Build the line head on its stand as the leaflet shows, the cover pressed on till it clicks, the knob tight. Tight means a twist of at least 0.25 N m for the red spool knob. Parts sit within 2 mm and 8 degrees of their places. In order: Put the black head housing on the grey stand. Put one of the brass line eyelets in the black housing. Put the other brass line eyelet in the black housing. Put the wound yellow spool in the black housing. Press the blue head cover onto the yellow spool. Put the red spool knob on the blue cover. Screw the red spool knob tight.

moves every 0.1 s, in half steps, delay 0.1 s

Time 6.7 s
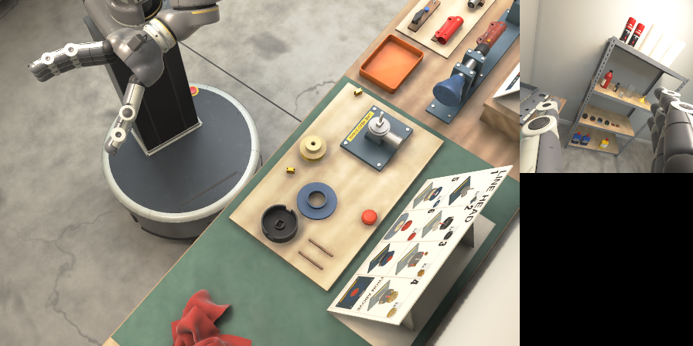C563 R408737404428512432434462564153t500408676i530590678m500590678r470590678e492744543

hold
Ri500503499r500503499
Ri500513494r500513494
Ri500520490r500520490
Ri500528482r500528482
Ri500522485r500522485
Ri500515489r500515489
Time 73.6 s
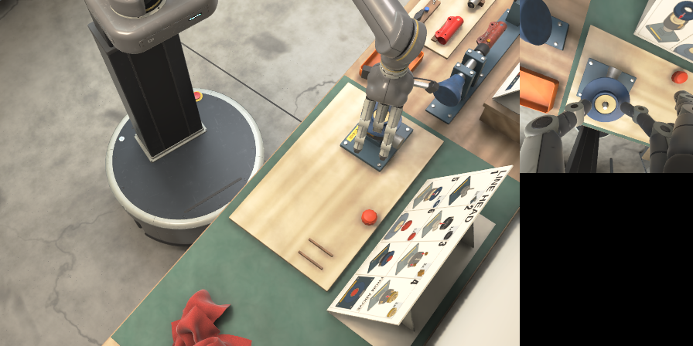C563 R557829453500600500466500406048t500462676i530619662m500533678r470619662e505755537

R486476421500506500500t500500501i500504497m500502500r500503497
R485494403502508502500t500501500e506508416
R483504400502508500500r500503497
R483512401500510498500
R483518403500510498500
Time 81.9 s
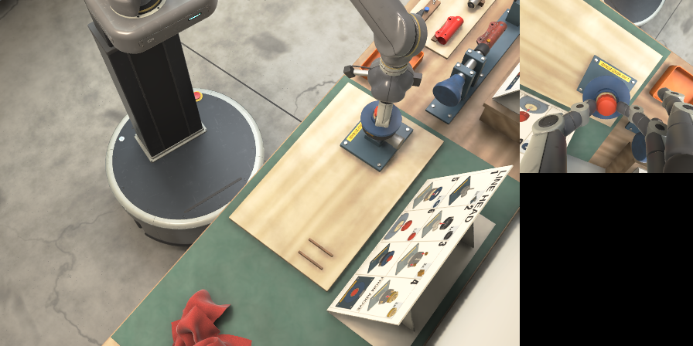C563 R557828454500600500521500598033t500471676i530595676m500527678r470595676e491720517

R500500500
hold
hold
hold
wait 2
R500500500500544500500t500509497m500485495
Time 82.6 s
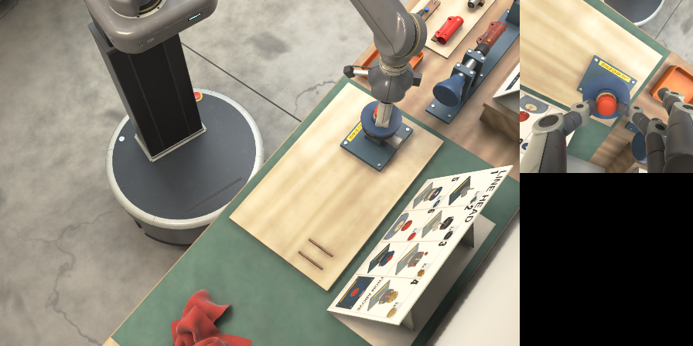C563 R557828454500600500521500598033t500471676i530595676m500527678r470595676e491720517

R500500500500588500500m500484495e515520526
R502500500500602500500
R502500500500602500500e520530531
R500500500500602500500
R500500500500602500500e517532529
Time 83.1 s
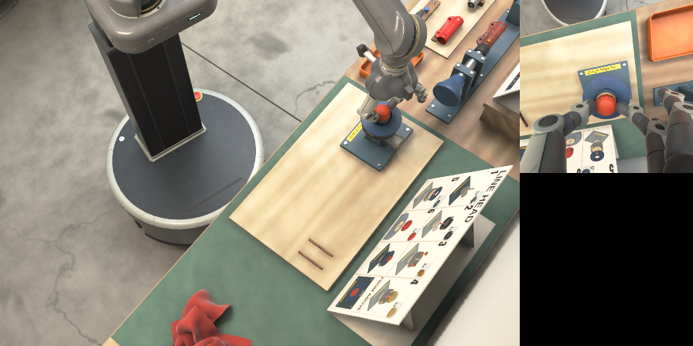C563 R557828454500600500586500550033t500471676i530595676m500526678r470595676e495725523

R500500500500602500500
R502500500500602500500e517538528
R502500500500602500500
R502500500500602500500e516540524
R500500500500602500500
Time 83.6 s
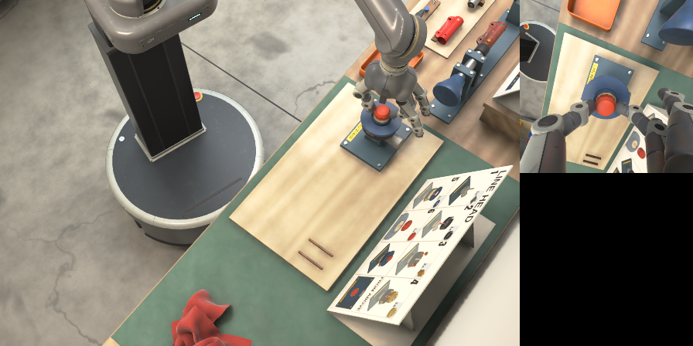C563 R557828454500600500589500454033t500470676i530595676m500526678r470595676e499735530

R502500500500602500500e514544520
R502502500500602500500
R502500500500600500500e513544514
R502500500500600500500
R502502500500602500500e510546512
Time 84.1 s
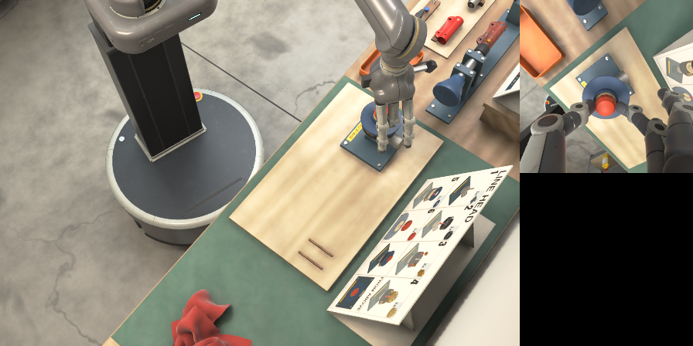C563 R557828454500600500510500401033t500470676i530595676m500526678r470595676e503747536

R502500500500602498500
R502500500500602498500e509546507
R502502500502602500500
R502502500502602500500e508550499
R502500498500602500500
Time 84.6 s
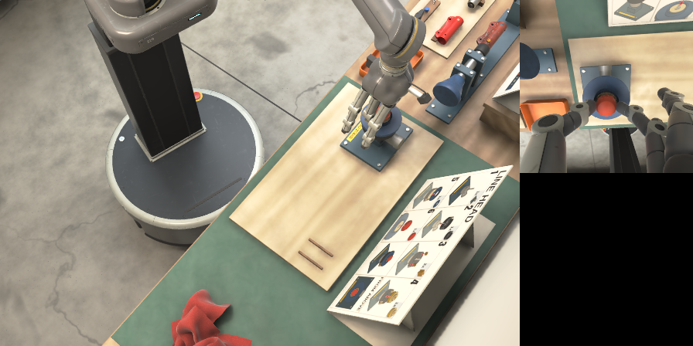C563 R557828454500600500422500438033t500471675i530595676m500527678r470595676e506759538

R502500498500602500500
R502502498500602500500e505548493
R502502498500602500500
R500500498500602500500e502548489
R500500498502602500500
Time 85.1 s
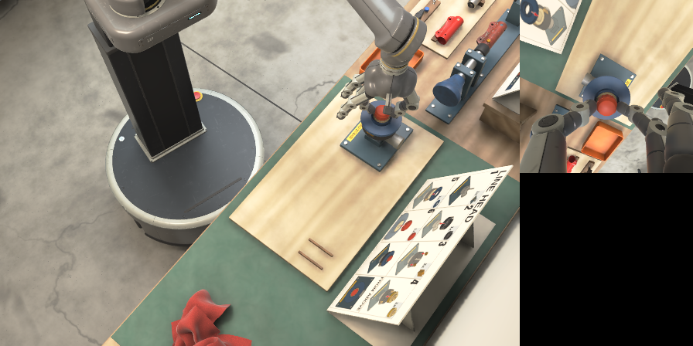C563 R557828454500600500405500532033t500471675i530595676m500527678r470595676e507773538

R500502498502602500500
R500500498500596500500t500506499m500488497e500542486
R500500498500562500500t500502500m500496499
R500502498500524500500t500499500m500501500
Rt500498500m500502500
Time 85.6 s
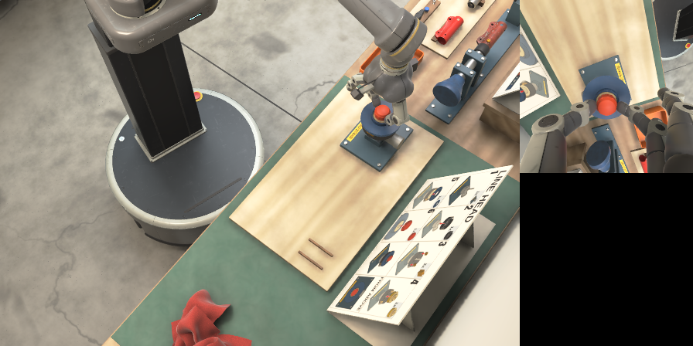C563 R557828454500600500455500589034t500471676i530595676m500528678r470595676e507784535

Rt500497500m500503500
R498500498500500500500t500497500
R498500498m500502500
R498500498500492500500i500510495r500510495
R500500498500454500500t500498500i500519489r500517491
R500498500500416500500i500520488r500517490
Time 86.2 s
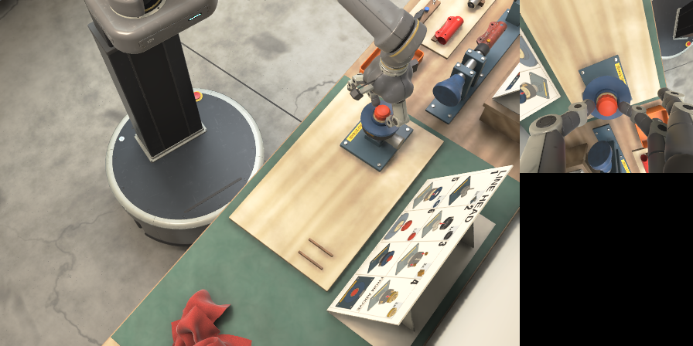C563 R557829454500600500453500588041t500467676i530596675m500532678r470596676e507784535

R500498500500398500500i500519487r500516489e500456512
R498498500500396500500i500513491r500512491
R500498500500396500500i500508494r500511491
R500498500500396500500i500504496r500508494e497456507
R498498500500396498500
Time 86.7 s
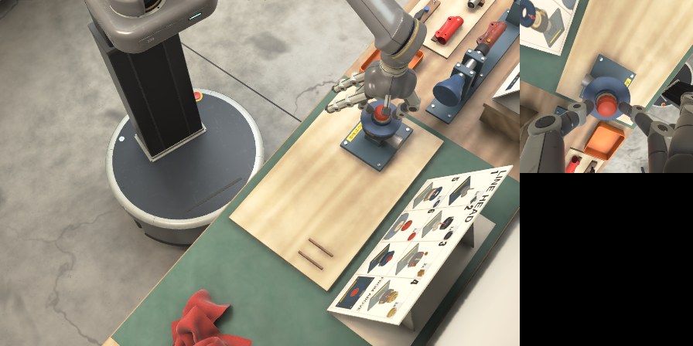C563 R557829454500600501401500515043t500466676i530623658m500532678r470620661e507771538

R500498500500396498500i500504496e496456503
R500498500498398500500i500503497
R498500500498398500500i500503497
R500498502500396500500i500503497e493454495
R500496500500396500500i500503497
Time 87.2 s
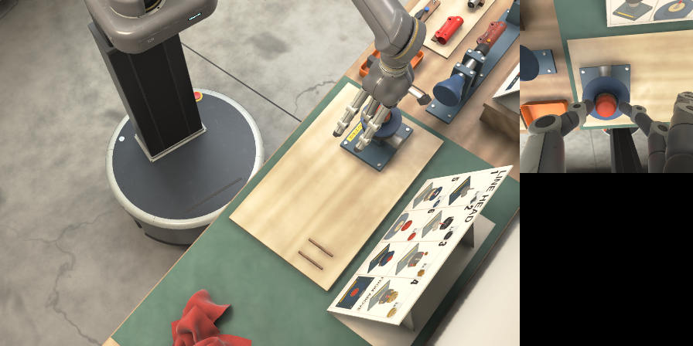C563 R557829454500600500435500424043t500466676i530619662m500532678r470624657e505758538

R500498500500398500500i500503497e490454492
R498498500500398500500
R498500500500396500500i500503497e490458488
R500498498500396498500
R500498500500396498500i500505496e487458484
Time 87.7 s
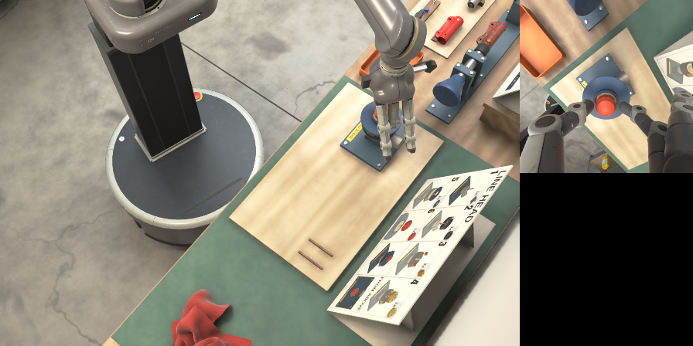C563 R557828454500600501530501405043t500466676i530616664m500532678r470624657e503745535

R498498500498396500500i500506495
R498498500498398500500
R500498500500398500500i500505496e486462476
R500498498500396500500i500505496
R500500498500396500500t500504500i500506495m500495500e485466474
